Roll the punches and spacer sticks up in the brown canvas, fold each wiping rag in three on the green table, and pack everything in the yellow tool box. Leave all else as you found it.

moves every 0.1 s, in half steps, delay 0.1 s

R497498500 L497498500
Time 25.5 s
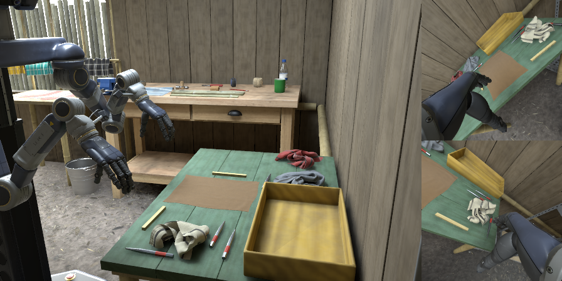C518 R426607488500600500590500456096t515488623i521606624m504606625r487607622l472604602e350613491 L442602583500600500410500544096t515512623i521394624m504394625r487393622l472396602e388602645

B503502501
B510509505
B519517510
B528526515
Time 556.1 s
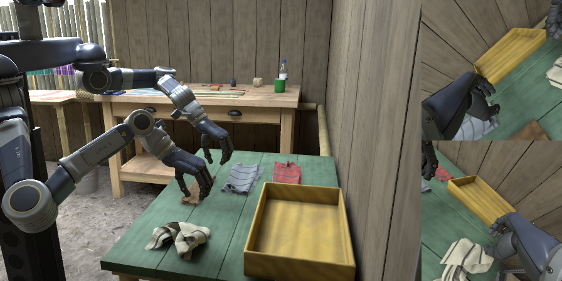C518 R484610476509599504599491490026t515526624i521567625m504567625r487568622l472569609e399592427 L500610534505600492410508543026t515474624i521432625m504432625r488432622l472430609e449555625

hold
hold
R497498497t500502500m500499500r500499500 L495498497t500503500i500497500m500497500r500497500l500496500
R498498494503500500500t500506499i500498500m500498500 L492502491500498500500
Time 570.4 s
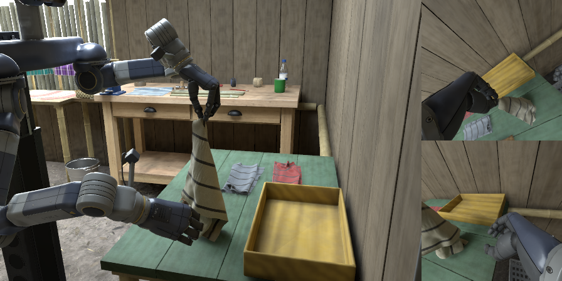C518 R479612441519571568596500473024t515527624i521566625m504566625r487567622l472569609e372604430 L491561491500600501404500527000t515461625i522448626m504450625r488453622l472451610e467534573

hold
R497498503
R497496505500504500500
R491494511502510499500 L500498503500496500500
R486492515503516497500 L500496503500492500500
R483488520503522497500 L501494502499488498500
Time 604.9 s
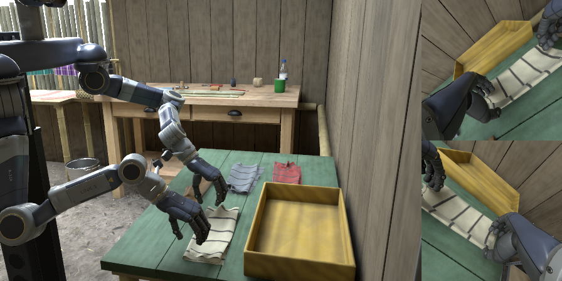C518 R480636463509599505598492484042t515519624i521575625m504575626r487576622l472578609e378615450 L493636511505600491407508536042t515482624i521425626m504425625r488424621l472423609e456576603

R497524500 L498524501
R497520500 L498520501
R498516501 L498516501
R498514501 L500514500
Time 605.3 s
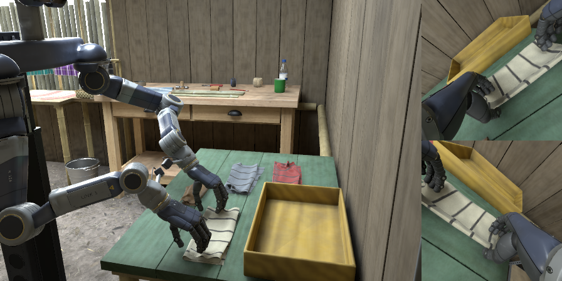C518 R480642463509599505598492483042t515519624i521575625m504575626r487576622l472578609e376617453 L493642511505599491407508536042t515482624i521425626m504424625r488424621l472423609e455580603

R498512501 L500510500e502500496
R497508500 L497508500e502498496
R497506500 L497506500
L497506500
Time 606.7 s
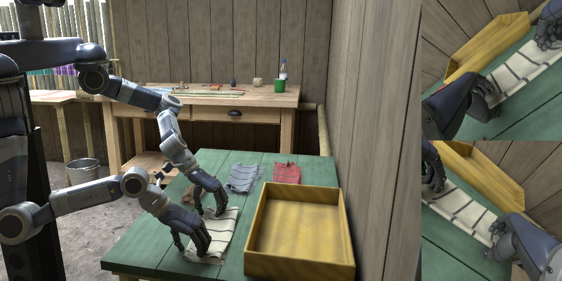C518 R480644463507600506598494483037t515520625i521572625m504572626r487573622l472574609e376616452 L493644511503600492407506537037t515480624i521429625m504427625r488427621l472426609e455580602

R502506499501500507500t500505500i500495500m500495500r500495500l501494500 L502504499t500496500i500504500m500504500r500505500l500505500
Rt500505500i500495500m500495500r500495500l500495500 L500504500t500496500i500504500m500504500r500504500l500505500
R497504500t500505500i500495500m500496500r500495500l500495500 L498504501t500496500i500504500m500504501r500504500l501505500
R498504501t500505500i500495500m500496501r500495500l500495500 L499504498t500496500i500504500r500504500l501506500
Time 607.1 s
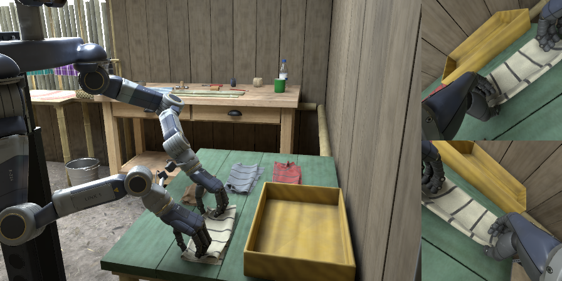C518 R481644463505600506599496483027t515525625i521567625m504567625r487568622l472568609e378615450 L493644510501600492407504537028t515476624i521433625m504431624r488432621l472430609e456579601

R500504500t500506500i500495500m500496501r500495500l500495500 Lt500496500i500504500m500504501r500504500l500506500
R502504499t500506500i500495500m500496501r500495500l500495500 L500504500t500496500i500504500m500504500r500504500l500505500
Rt500506500i500495500m500495500r500495500l500495500 L500504500t500496500i500504500m500504500r500504500l500506500
R501506502500500500500t500506499i500495500m499495500r500495500l500495500 L500504500500500500500t500495500i500504500m500504500r500504500l500506500
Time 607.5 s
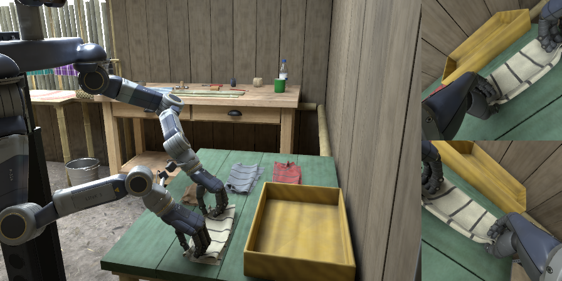C518 R482644463505600506598496483015t515531625i521561626m505563625r487562622l472562609e379615450 L494644510501600492407504537020t515472624i521438625m504435625r488436621l472437609e456579601

Rt500506500i500494500r500495500l500495500 L500504500t500495500i500505500m500504501r500504500l500506500
R498504501502500499500t500506500i500494500m500496501r500495500l500495500 L500504500t500495500i500505500m500504501r500504500l500506500
R500504500i500493499m500496500r500495500l500495500 L502504499500500500500t499494500i500505500m500504501r500505500l500506500
R502506499t500503499i500491499m500495500r500494500l500495500 L502506499499498498500t499493499i500505500m500505500r500505500l500506500
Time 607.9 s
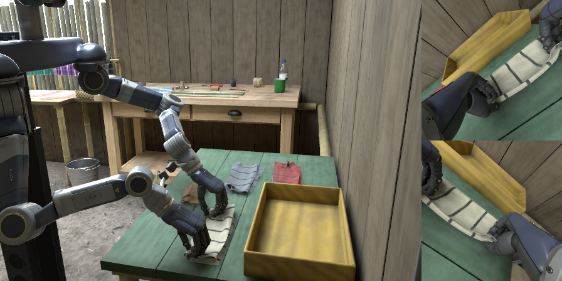C518 R482644463507600506598495483009t515534626i521557627m504558625r487556622l472556609e379615450 L495644510502600492407505537013t516469625i521443626m504439625r488441621l472445610e456579601

R503506500500500500500i500496499m500495500r500494500l500495500 L500506500499498498500t499492499i500506500m500505500r500505500l500505500
R500506500499500498500m500495500r500494500l501496500 L500506500t499496499i500506500m500501500r500505500
R500506500m500495500 L501506502499500498500i500507499r500505500
R500506500502502499500t501506499i500497499m500499500 L501506502500500497500t499490497i500505498m500503499r500506500l501499500
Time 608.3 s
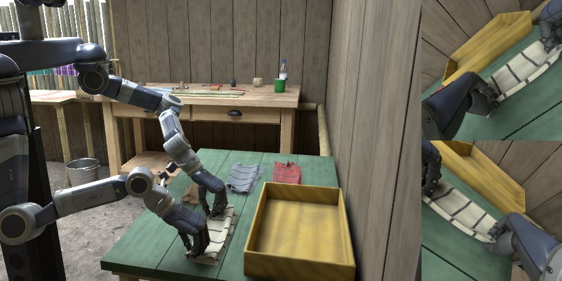C518 R483644463508600506598493483006t514533625i521555626m504553625r487549622l472550609e379615450 L495644509503600491407506536007t516467625i521449626m504442625r488447622l472451610e456580600

Rt502514496i499492497m500499499 Lt500481494i499508497m500505498
R497506500500500500500t503523492i499488495m500497498 Lt501473490i498511495m500507497
Rt504528489i498485494m500495497 Lt501474490i498513495
Li499513494
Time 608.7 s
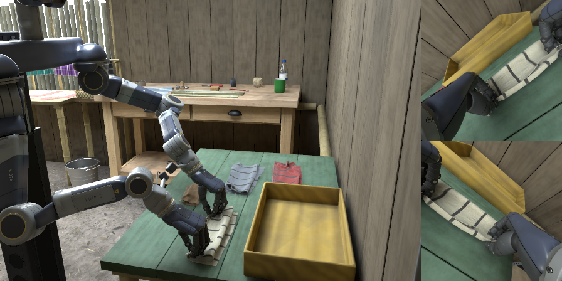C518 R483644463509599506598492483001t514536625i521553625m504552624r487548622l473549609e378615451 L495644509505599491407508537000t515462624i519448626m504447623r487451622l473450610e456580600

L500506503i500514494l500501500
Li500515494m500503499
Rt504525490
hold
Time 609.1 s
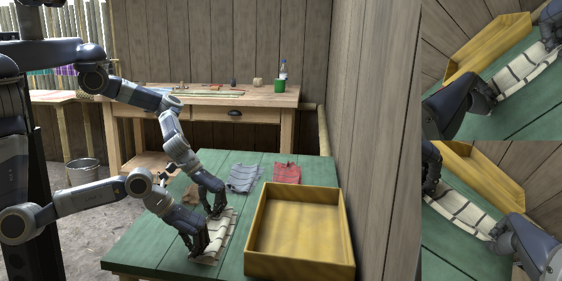C518 R483644463509599506598492483000t514537625i519553626m503552624r487548622l473549609e378615451 L495644509505599491407508536000t515462624i520448626m504448623r488451622l473450610e456580600

Lt502476490r500502500
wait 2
R500502497 L500504503
R502496499 L500498503
R502490499499500498500 L503492503499500498500
R500484497499500496500 L503488503
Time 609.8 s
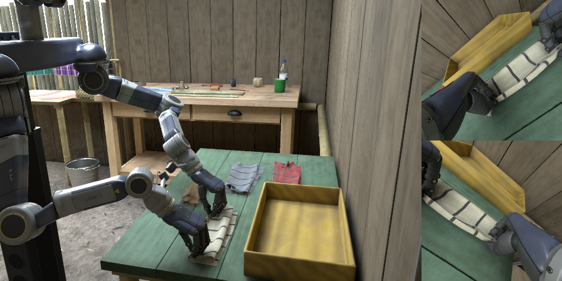C518 R484644463508599506598493483000t514537625i519553626m503552624r487548622l473549609e379615450 L495643509504599491407507536000t515462624i520448626m504449623r487453622l473450610e456580601

R499480498 L501482502500498497500e504490502
R500478500500500497500 L500478500499498496500e506488500
R502478499500500497500 L500478500499500496500
R502476499499500496500 L502476499499500496500
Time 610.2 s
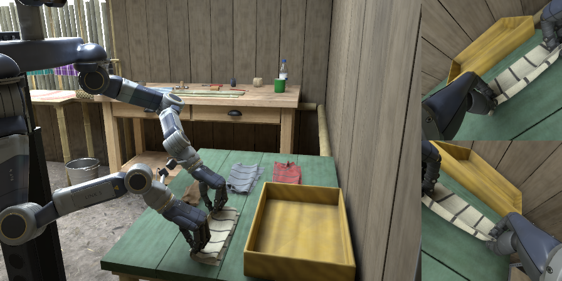C518 R484640463511599505598490483000t514537625i519553626m503552624r487548622l473549609e379615450 L496640509507599490407510536000t515461624i520447626m504449623r488453622l473450610e456578601

R504472499499500493500 L504472499499500496500t503477490
R507468499499502493500 L507468499498500494500
R509466498499502493500 L509466498498500494500
R509464498499500493500 L509464498498500494500
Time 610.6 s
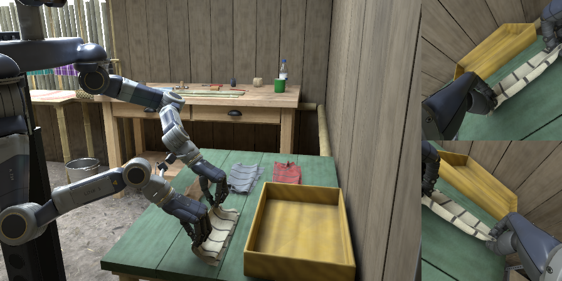C518 R486634462515599505597486482000t514537625i519553626m503552624r487548622l473549609e380614449 L498634509511599489408514535000t515461624i520447626m504449623r488453622l473450610e457576602

R507464496499500493500 L507464496498500494500e507484502
R507464496499500493500 L509464498496500493500e507484502
R509464498499500493500 L507464499496500493500e504486502
R507462499499500493500 L507462499498498491500e504488502
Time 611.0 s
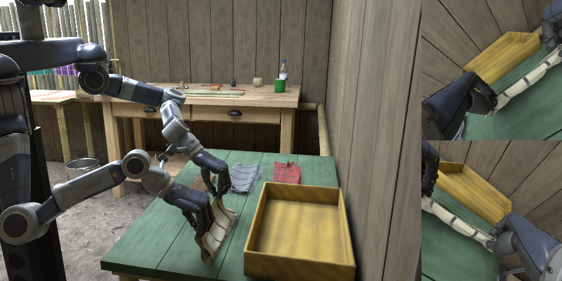C518 R488626461521598504596480482000t514537625i519553626m503552624r487548622l473549609e383613447 L500626508515598487408519535000t515460624i520447626m504449623r488453622l473450610e458573603

R507458499499500493500 L507458499498498491500e506486500
R506456498498500491500 L506456498496500493500
R506456498498500491500 L509454498496500493500
R506456498499502493500 L507456499498500491500
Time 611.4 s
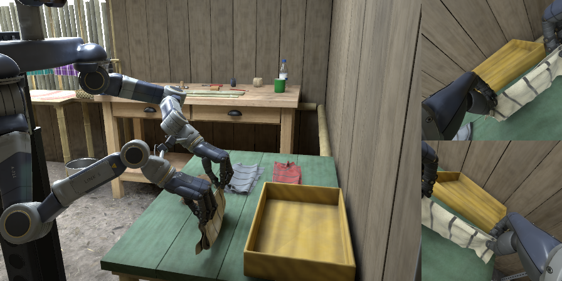C518 R490618461525597503595475483000t514537624i519553626m503552624r487548622l473549609e385611445 L502618508520597485409524534000t515460624i520447626m504449623r488453622l473450610e459571603

R507454499499502493500e517486483 L506456498498500491500
R507454499498500491500e517486483 L507454499496498493500
R506458498498500491500e514488485 L506456498496498493500
R504464499499500493500 L504464499498500494500
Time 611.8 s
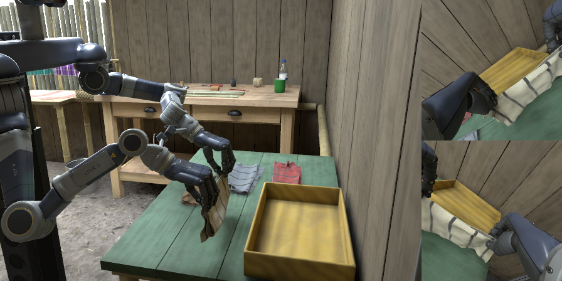C518 R492609460531595501594470482000t514537624i519553626m503552624r487548622l473549609e388609442 L504608507526595483411531533000t515460624i520447626m504449623r488453622l473450610e459568604

R503472497500500494500 L503472500499500496500
R502482499 L501482502e504486499
L499492498499500498500
hold
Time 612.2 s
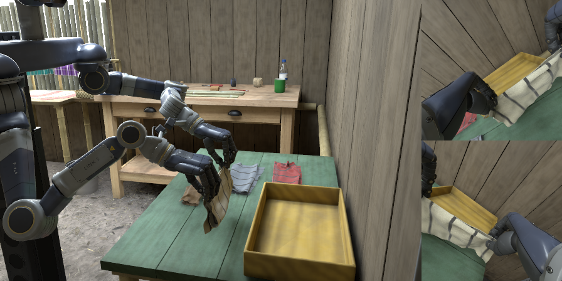C518 R493602460535594501592466482000t514537624i519553626m503552624r487548622l473549609e390607441 L506602507529594482411534532000t515460624i520447626m504449623r488453622l473450610e460565604

hold
hold
hold
hold
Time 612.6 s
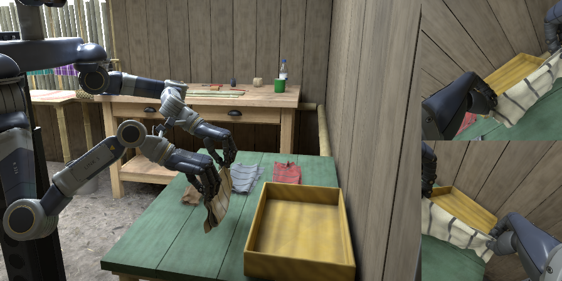C518 R493602460535594501592466482000t514537624i519553626m503552624r487548622l473549609e390607441 L506602506529594481412534532000t515460624i520447626m504449623r488453622l473450610e460565604

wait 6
R497496500
R499494498 L499496498
R502490493499500498500 L502490493
R507486486 L505484488
R510480481 L508478482
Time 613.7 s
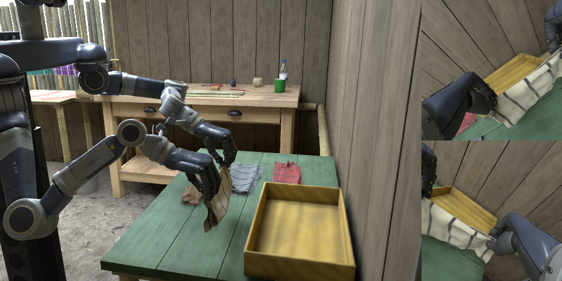C518 R494601459535594501592466482000t514537624i519553626m503552624r487548622l473549609e391606440 L506601505529594481412534532000t515460624i520447626m504449623r488453622l473450610e461564602

R510476481 L511476480
R508476482 L510478481
R505480485 L507482486
R503488492 L502488493
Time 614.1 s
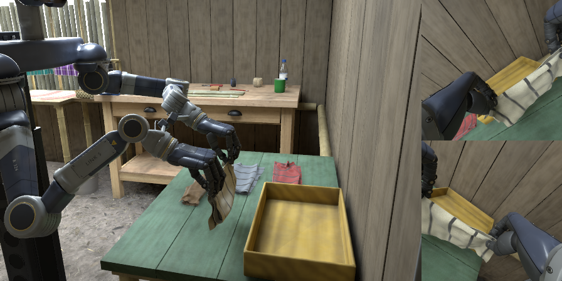C518 R496597455535594501592466482000t514537624i519553626m503552624r487548622l473549609e394604437 L509597502529594481412534532000t515460624i520447626m504449623r488453622l473450610e463562599

R500494497 L500494497
L500496500
hold
hold
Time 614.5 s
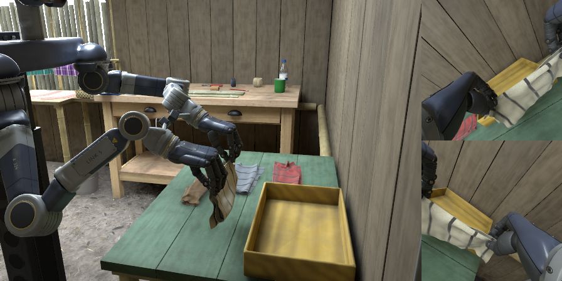C518 R497596454535594501592466482000t514537624i519553626m503552624r487548622l473549609e394602436 L509595500529594481412534532000t515460624i520447626m504449623r488453622l473450610e463561598

hold
B500501500
B504506500
B511515500
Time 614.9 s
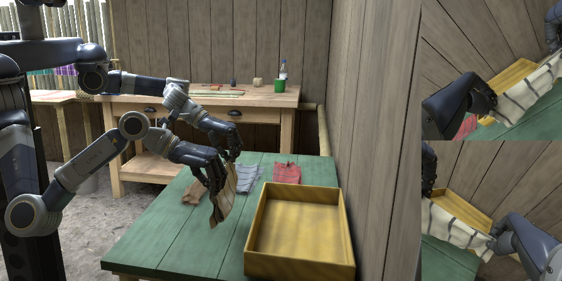C518 R497596454535594501592466482000t514537624i519553626m503552624r487548622l473549609e394603437 L509595500529594481412534532000t515460624i520447626m504449623r488453622l473450610e463561598

B519526500
B526536501
B532543501
B535548501
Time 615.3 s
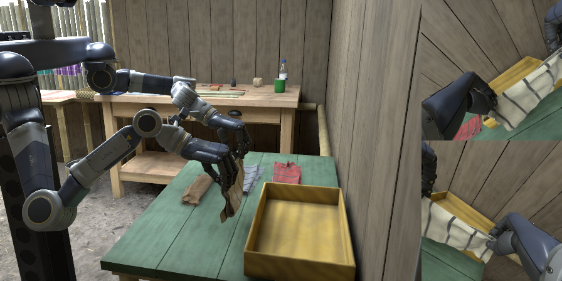C518 R509596463535594501592465482000t514537624i519553626m503552624r487548622l473549609e410602448 L521595510530594482412534532000t515460624i520447626m504449623r488453622l473450610e478562610

B536549501
B535548501
B532543501
B527537501
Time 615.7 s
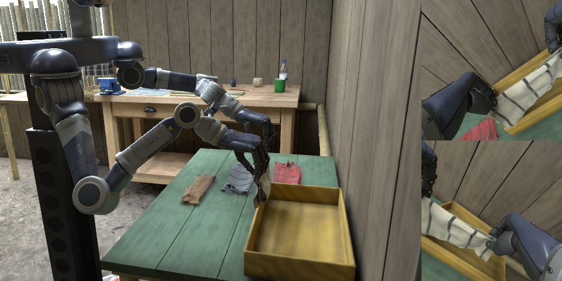C518 R528596479535594501592466483000t514537624i519553626m503552624r487548622l473549609e425603461 L540596525529594481411534532000t515460624i520447626m504449623r488453622l473450610e493561622

B520528500
B512517500
B505506500
L492496494502500499500
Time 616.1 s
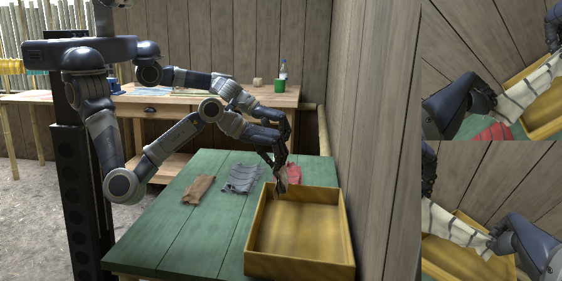C518 R541596489535594501592466483000t514537624i519553626m503552624r487548622l473549609e437603471 L553596536529594481411534532000t515460624i520447626m504449623r488453622l473450610e506561632

hold
hold
hold
hold
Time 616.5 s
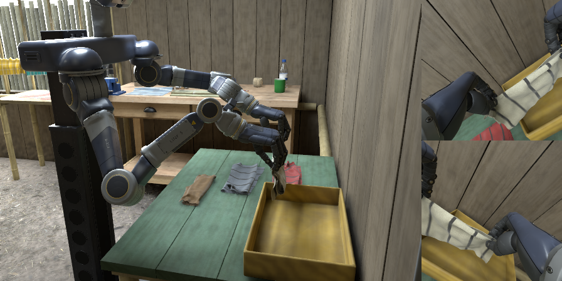C518 R540596488535594501592465483000t514537624i519553626m503552624r487548622l473549609e438603470 L552595535530594482412534532000t515460624i520447626m504449623r488453622l473450610e506561632

hold
hold
hold
hold
